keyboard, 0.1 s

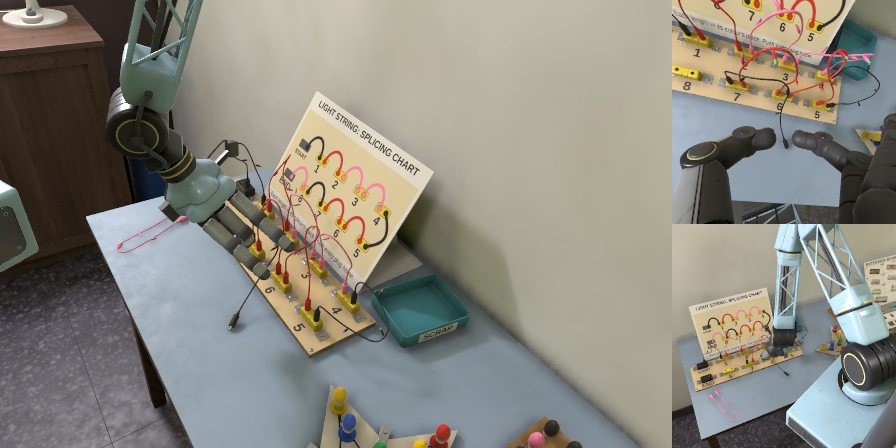R -130 577 691, 44 88 19, 67 -18 -72, 18, tips 0 -22 158, 30 125 157, 0 20 160, -30 125 157. Base. Camera 751, 5 61 79, 100 -9 0

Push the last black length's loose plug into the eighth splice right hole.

> d3 f22 s6 q3 j1
